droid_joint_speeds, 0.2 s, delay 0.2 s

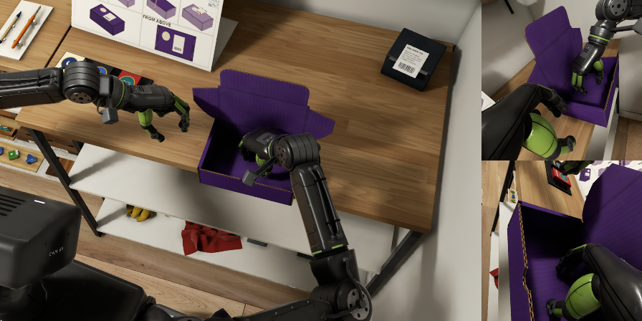R joints 49 41 -45 96 71 -70 -20, 522 -156 25, 3 0 -100, 54 84 1, 46, tips 15 16 125, 24 77 125, 6 77 125, -10 40 66, -22 40 59. L joints 80 44 -80 109 79 -46 31, 477 29 123, -9 -34 -94, -75 64 -16, 38, tips 14 -20 124, 24 -73 125, 6 -74 125, -10 -41 66, -22 -39 59. Torso joints 363. Base. Camera -35 -328 1068, 46 17 -87, 37 -93 1

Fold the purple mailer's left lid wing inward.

[-0.08, -0.05, -0.04, 0.05, -0.26, 0.03, 0.39, 0.53, 0.000, 0.000, 0.000, 0.000, 0.000, 0.000, 0.000, 0.000, 0.000, 0.000, 0.000, 0.000, 0.000, 0.000, 0.000, -0.18, 0.11, 0.12, 0.07, -0.54, 0.10, 0.90, 0.57, 0.004, 0.009, 0.000, 0.000, -0.005, 0.000, 0.000, -0.010, 0.000, 0.000, 0.000, 0.000, 0.000, 0.000, 0.000, 0.000, 0.000, 0.000, 0.00]
